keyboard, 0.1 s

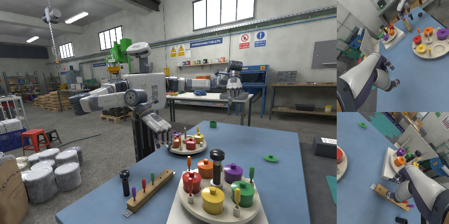R -33 280 594, 1 100 -1, 85 -1 -53, 20, tips 15 22 125, 15 71 125, 6 43 74, -10 40 66, -22 39 59. L 339 177 899, 1 100 -1, 38 0 93, 20, tips 15 -22 124, 15 -72 125, 6 -43 74, -10 -40 66, -21 -39 60. Base. Camera 416, -1 23 97, 100 5 0

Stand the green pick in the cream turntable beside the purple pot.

R> a10 f3 s20 x1 L> x1
